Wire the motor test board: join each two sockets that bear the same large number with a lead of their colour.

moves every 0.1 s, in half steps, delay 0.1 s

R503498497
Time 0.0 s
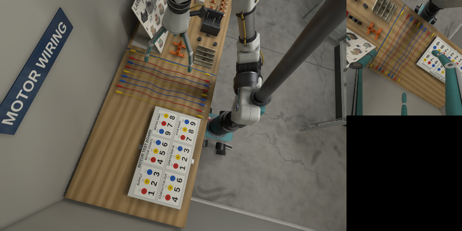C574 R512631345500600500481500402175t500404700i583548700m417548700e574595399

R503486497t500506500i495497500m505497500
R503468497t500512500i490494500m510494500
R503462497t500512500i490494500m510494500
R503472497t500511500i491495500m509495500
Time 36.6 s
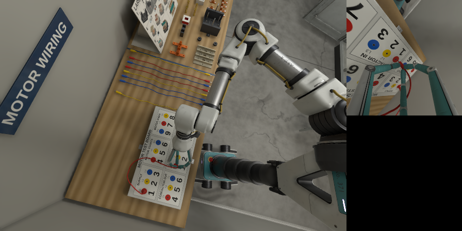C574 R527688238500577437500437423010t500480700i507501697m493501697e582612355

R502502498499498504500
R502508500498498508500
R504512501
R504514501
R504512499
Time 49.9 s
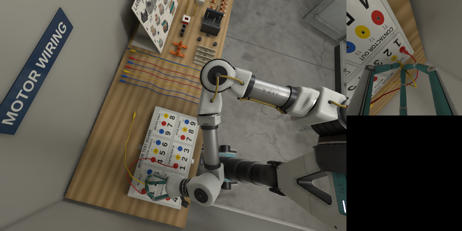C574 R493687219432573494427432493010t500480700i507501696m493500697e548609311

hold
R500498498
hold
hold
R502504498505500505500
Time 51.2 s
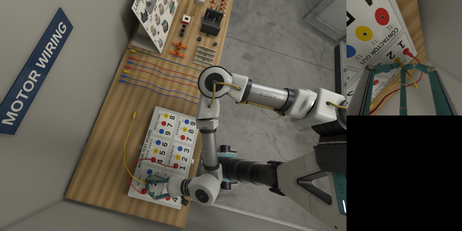C574 R493691219428570496431428491010t500480700i507501696m493500697e547613308

hold
hold
R502508498498502491500
R502516498496506483500e500492502
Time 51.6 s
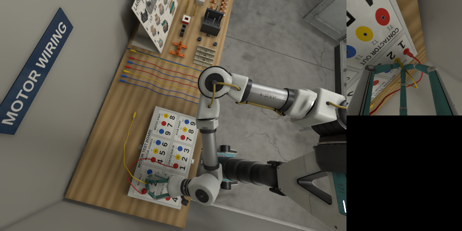C574 R493692219430571496429430491010t500480700i507501696m493500697e547613308

R506530499495508476500
R510538500495508476500
R515544499498504481500
R514542503m515493494
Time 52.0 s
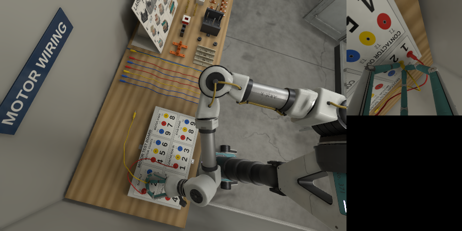C574 R495696219438578497422437496016t500480700i507510697m493509697e547612308

R510540502m515490494
R506532501
R496514501m512489496
R486496499i488488496m512488496
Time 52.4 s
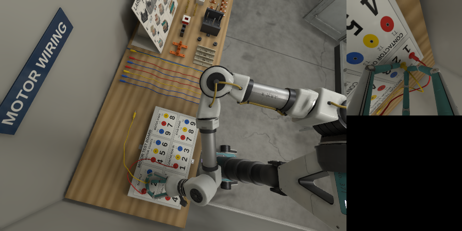C574 R495696219438578497422437496019t500480700i507512697m493512697e548613308

R484488498e498482502
R486486497e498480502
R492490498
hold
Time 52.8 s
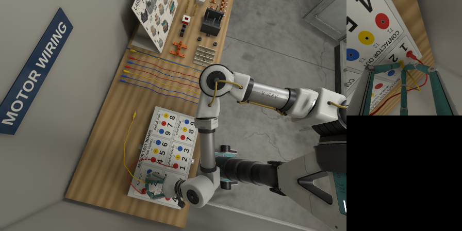C574 R493694219440580497420440496010t500480700i507502697m492501697e547610308

Ri488498496m512498496
Ri488496496m512497496
R500498498i488494496m512495496
Rt500504500i508508503m492508503
Ri509510504m491511504
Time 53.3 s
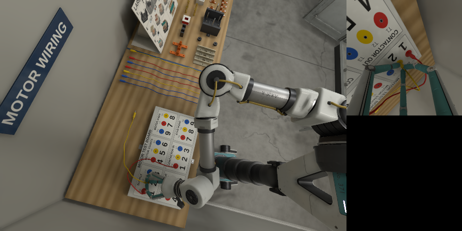C574 R493694219440580497420440496010t500480700i507500697m493499697e547610308

Ri510512504m490513504
R505496497i504504501m496504501
R509492498i499499499m501499499
R515482499m502497499
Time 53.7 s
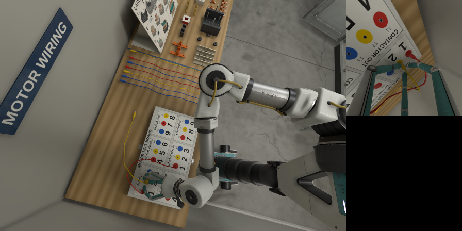C574 R493694219440580497420440496024t500484700i516511701m484511700e547610308

R523468499m502498499
R537442500i499499500
R546416504500498498500e503450521
R536392522500492490500e514420548
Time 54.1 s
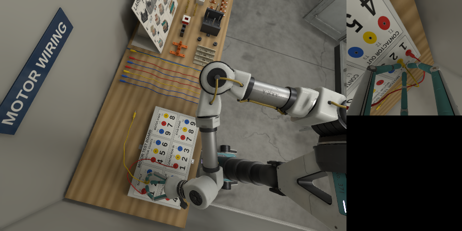C574 R497688220440580497420440496020t500484700i514509700m486509699e547606310

R516388549503482478500
R485408579508468463500
R463438600511456451500
R450466606516448444500
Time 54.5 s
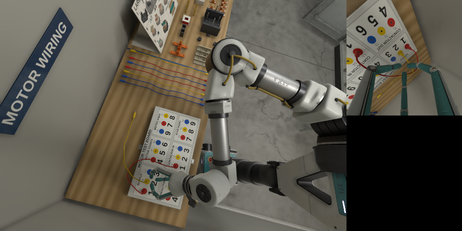C574 R500671229452588493414452484020t500484700i514508700m486508699e554590324

R445480600519444443500
R447488593525444444500
R448492589529442445500
R452498588536442449500
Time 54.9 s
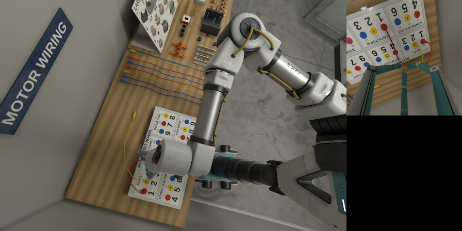C574 R492669247486599493414485452020t500484700i514508700m486508699e555583324

R452500586539442451500
R454508586545442455500
R454514586548442457500e453524371
R457522585553442465500e457532370
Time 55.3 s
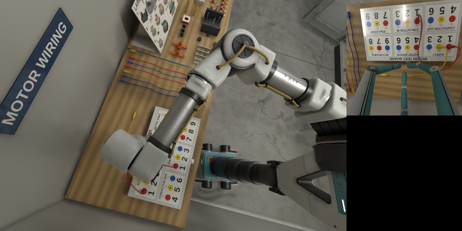C574 R485670264514598516436521426020t500484700i514508700m486508699e546585306

R459530583556442469500
R463542582559442476500
R466558580560444480500
R469584577556448486500
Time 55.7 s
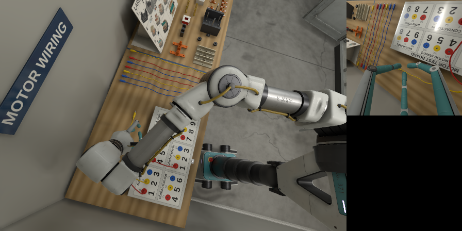C574 R479675281521584550469554422020t500484700i514508700m486508699e542593288

R473608568551454491500e495598438
R481622549536468496500
R488618528521480498500
R495592511
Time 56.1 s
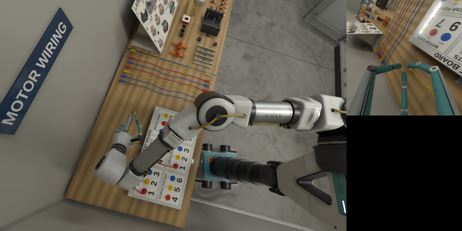C574 R473692294511566574491575434020t500484700i514508700m486509699e542610278

R499564504
R502532500502498502500
R502514498
hold
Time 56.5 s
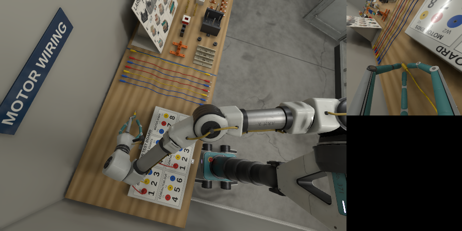C574 R472703295509564576493577436020t500484700i514508700m486509699e543617275

hold
R504498499
hold
hold
hold
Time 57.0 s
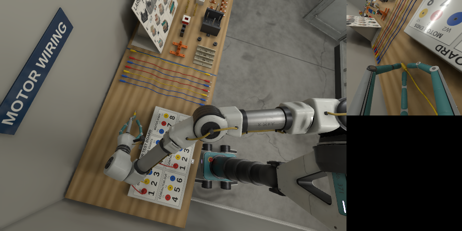C574 R472703295508564576493577436020t500484700i514508700m486509699e543617275

hold
hold
R504496499
hold
hold
R504496499
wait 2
R502500500
R499504504
R494510509
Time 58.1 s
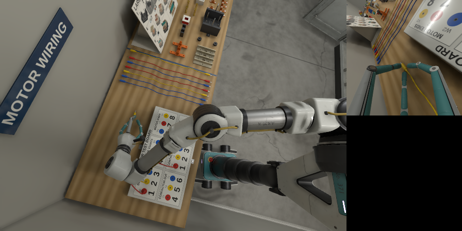C574 R472703295508564576493577436020t500484700i514508700m486509699e543618275

R493516515
R493522515
R497524514
R500520510
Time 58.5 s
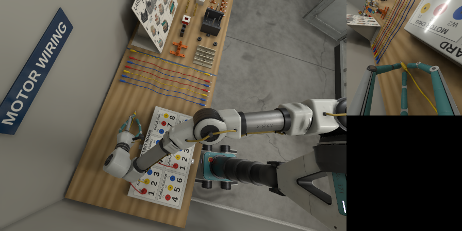C574 R471707298509564576493576436020t500484700i514508700m486509699e544623272

R503514507
R503506503
hold
Rm499502501
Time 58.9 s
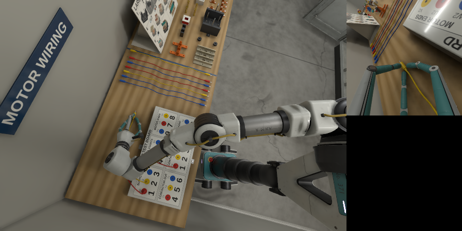C574 R470709299509564576493577436018t500484700i514506699m486506699e545625270

Ri500504501
Rm499503502
Rt500496500i486495497m513494498
Ri478490491m522490491
Ri482491492m518491491
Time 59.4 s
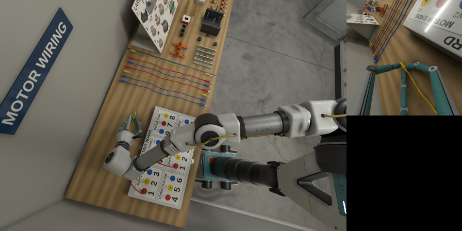C574 R470710299509564576493577436010t500481700i507502698m492502698e545626270

Ri486497494m516497493
Ri487501496m514501495
hold
Ri487500496
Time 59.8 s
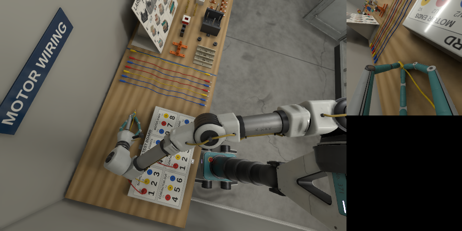C574 R470710299509564576493577436010t500480700i507501697m493500696e545626270

hold
Ri487498496
hold
hold
R507482497
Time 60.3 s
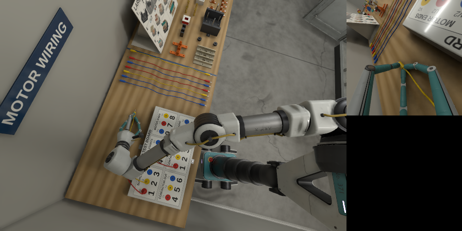C574 R470710299509564576493577436010t500480700i508501697m493501696e545626270

R507464495
R511434494498500500500
R519412490494500499500
R528388484484498500500
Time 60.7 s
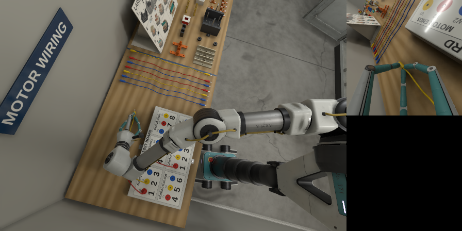C574 R471703299508565576493576436010t500480700i508501697m493501696e543616279

R538374478470496504500
R550372470454494504500
R559378464440494503500
R569394456430492503500
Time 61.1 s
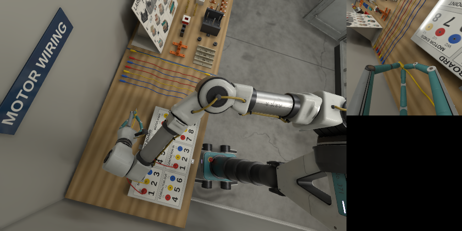C574 R478682293504581559494559420010t500480700i508501697m493501696e545594304

R577408449426492502500
R584424445424492500500
R589436440424492500500
R592450438425492498500e585506623
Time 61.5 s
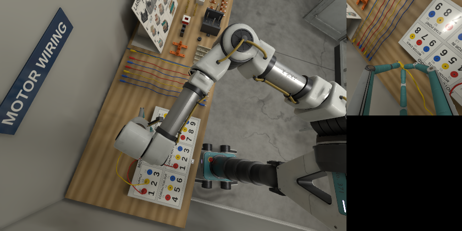C574 R489670283500597525497525403010t500480700i508501697m493501696e558586330

R594462435425490498500e589516614
R595472433423490495500
R597480431423490495500
R597486431426492494500
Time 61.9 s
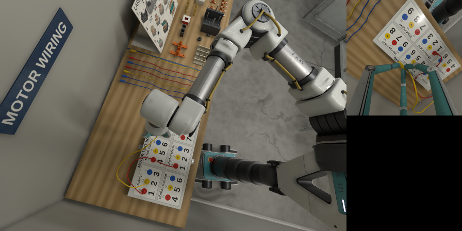C574 R505664269500598481503481402010t500480700i508501697m493501696e573590349

R600494428428492494500
R601512422438492494500e577552558
R600536420450494495500e557550537
R575572439468496495500e536546522
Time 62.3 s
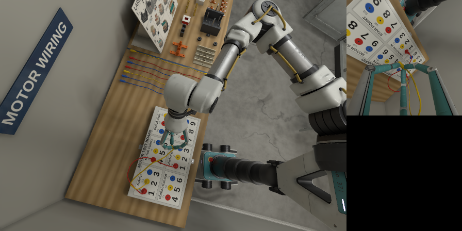C574 R525663253504581442507442419010t500480700i508501697m493501696e587599359

R543606464
R515612487
R503598497
R502570498
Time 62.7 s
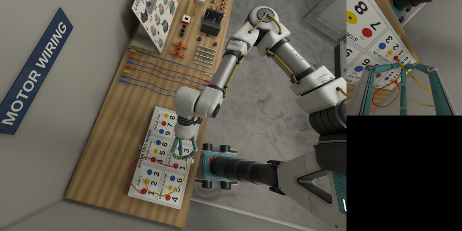C574 R530679248506577436507436423010t500480700i508501697m493501696e588607359

R505548497
R503526497
R500512498
hold
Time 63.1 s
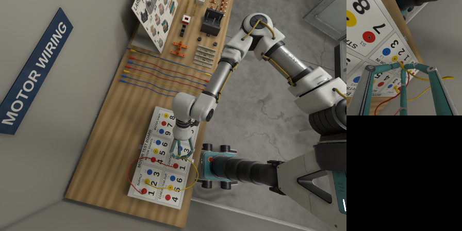C574 R530687248506577436507436423010t500480700i508501697m493501696e587610358

hold
hold
hold
hold
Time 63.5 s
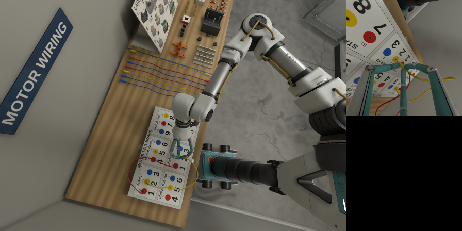C574 R530688248506577436507436423010t500480700i508501697m493501696e587610358

hold
hold
hold
R495506495498500498500
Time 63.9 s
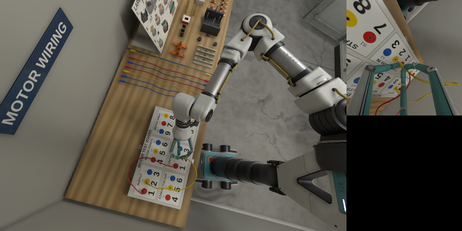C574 R530688248506577436507436423010t500480700i508501697m493501696e587610358

R492512492497500495500
R499512487497500495500
R507506487
R520500486
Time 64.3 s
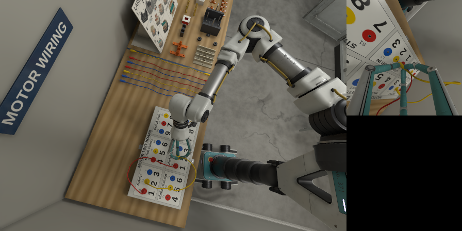C574 R529689247508576435505435424010t500480700i508501697m493501696e586611357

R521498486
R521498486e503494503
R519498488
R514498491
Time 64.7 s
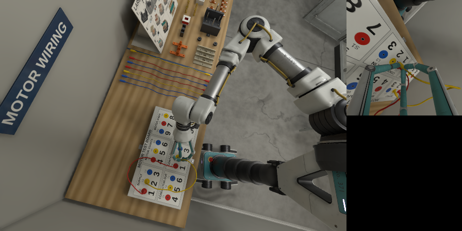C574 R533690245508576435505435424010t500480700i508501697m493501696e586611358

hold
R497494503
R487492512
R482488516
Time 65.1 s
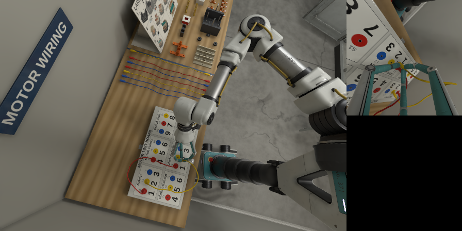C574 R532689245508576435505435424010t500480700i508501697m493501696e586610358

R484490517
R489492512
R494494507
hold
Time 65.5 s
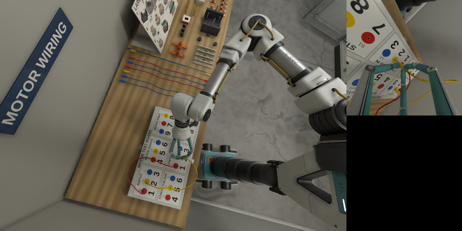C574 R530688248508576435505435424010t500480700i508501697m493501696e587610358

R500498500
hold
hold
hold
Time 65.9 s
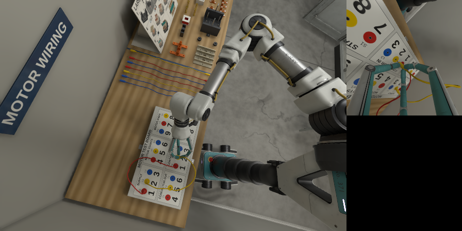C574 R530688248508576435505435424010t500480700i508501697m493501696e587610358

hold
R502502498500500498500
R504508499
R502512498
R502514498
R502512498
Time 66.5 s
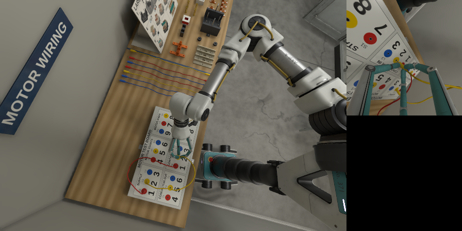C574 R530690249509576435505435424010t500480700i508501697m493501696e586611358

R502510498
R502506498
hold
R502502498
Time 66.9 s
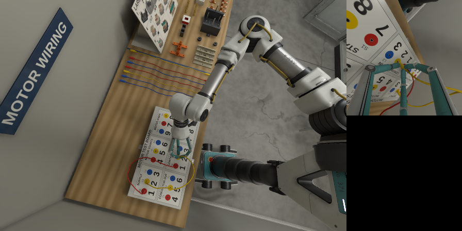C574 R530691249509576435505435424010t500480700i508501697m493501696e586611358

hold
R502500498
hold
hold
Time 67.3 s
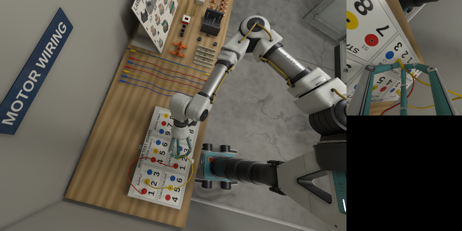C574 R530692249508576435505435424010t500480700i508502698m493501696e587612358

hold
hold
hold
R502508498503498503500
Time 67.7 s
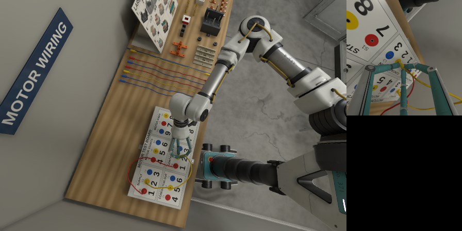C574 R530692249508576435505435424010t500480700i508502698m493501696e587612358

R504516501507494506500
R505530505511492507500
R507536508511492507500
R506540510
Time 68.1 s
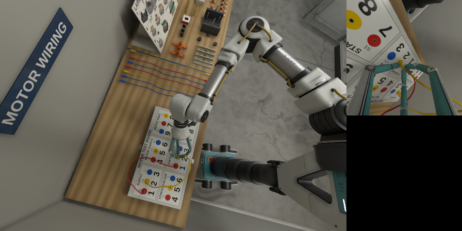C574 R530695250508579439510438422013t500480700i507506698m493506697e586612357

R508538510i488492495m515492494
R508534508i487490495m514491494
R508528502
R506512493m512490496
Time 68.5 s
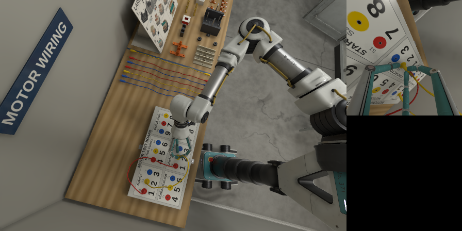C574 R530696251507579439511438422021t500480700i506514697m492513697e586613357

R503494484i490488497e491490496
R502488482
R502486482
R503490488
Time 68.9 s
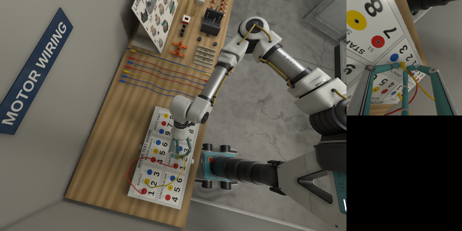C574 R530695250508579440511439421014t500480700i507507698m492506697e585611357

Ri489497497
Ri489498497m511498497
Ri489496497m511497497
Ri489495497
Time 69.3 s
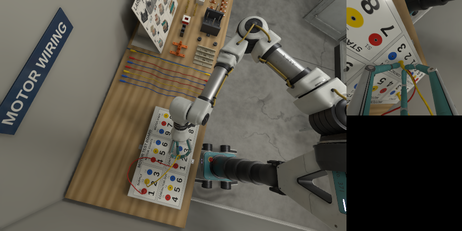C574 R530694249508580440511440421011t500480700i507504698m493503697e584611356

Ri489495496m511497496
hold
hold
hold
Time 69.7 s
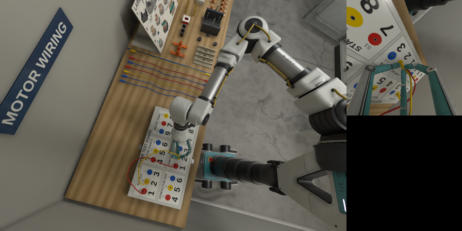C574 R530694249508580440511440421011t500480700i507502698m492502697e584611356

hold
hold
hold
hold
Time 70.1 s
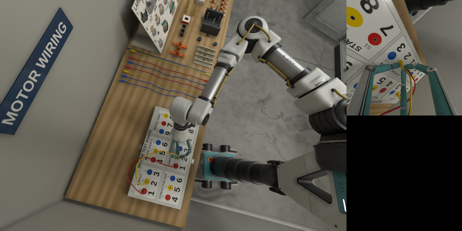C574 R530694249508580440511440421011t500480700i507502698m492502697e584611356

hold
Rt500504500i508507502m492507503
Ri509508502m491509504
R500496498i510509502m490509504
R502492500i504503501m497503501
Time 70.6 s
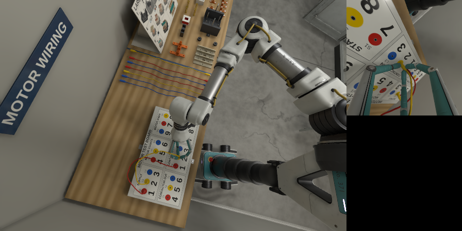C574 R530694249508580440511440421020t500483700i514508700m486509700e584611356

R500482508i499499500m501499499
R500472518m503498499
R497450530m502498499
R497426540502502500500
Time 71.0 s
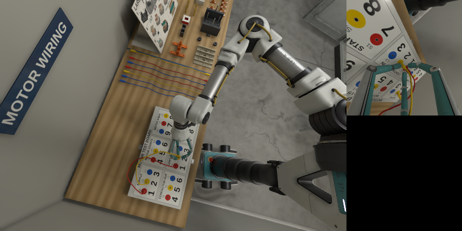C574 R530691251508580440511440421021t500484700i515509700m485509700e586609358

R501400549510510502500
R510392556520522502500
R525412563534538502500e555444531
R538446568544550497500
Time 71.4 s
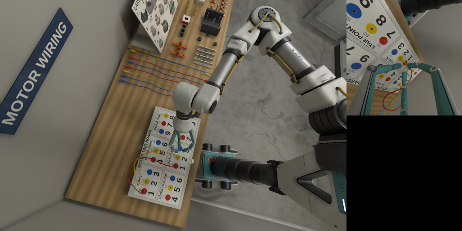C574 R530676260503584446505445416020t500484700i515509700m486508699e594601363

R543476567550558495500
R540492562551560491500
R536500557552560485500
R533504556551562481500
